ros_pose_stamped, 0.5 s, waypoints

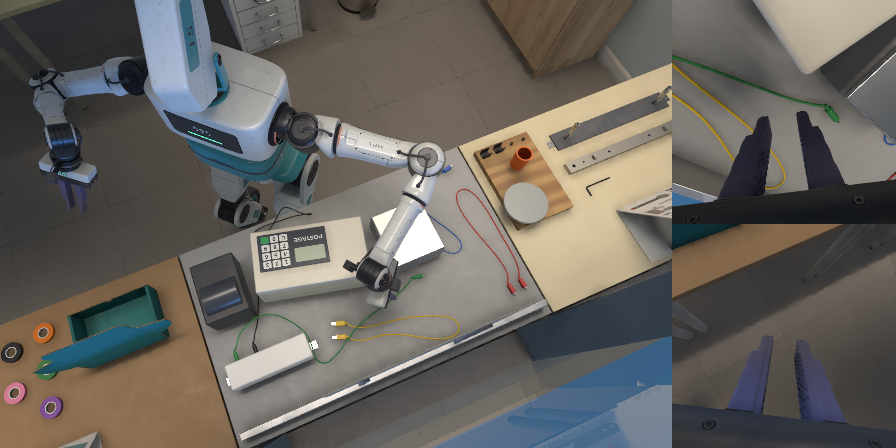R 409 -332 211, 42 -11 -90, 13 -98 18, 24. L 274 591 101, -15 26 -95, -99 -10 13, 28. Base. Camera 594 563 1458, -31 -14 -94, -38 93 -1
right_pose: {position: {x: 0.4093, y: -0.3319, z: 0.2107}, orientation: {x: 0.971, y: 0.084, z: 0.212, w: 0.073}}
right_gripper: {position: 0.0241}
left_pose: {position: {x: 0.2738, y: 0.5906, z: 0.1005}, orientation: {x: -0.726, y: 0.671, z: 0.144, w: 0.047}}
left_gripper: {position: 0.0281}
base: {forward: 0.0000, left: 0.0000, turn_left: 0.000}

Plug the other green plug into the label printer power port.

right_pose: {position: {x: 0.4085, y: -0.3324, z: 0.2108}, orientation: {x: 0.971, y: 0.085, z: 0.211, w: 0.074}}
left_pose: {position: {x: 0.2133, y: 0.6356, z: 0.0813}, orientation: {x: -0.893, y: 0.403, z: 0.188, w: 0.067}}
base: {forward: 0.0000, left: -0.0001, turn_left: 0.000}
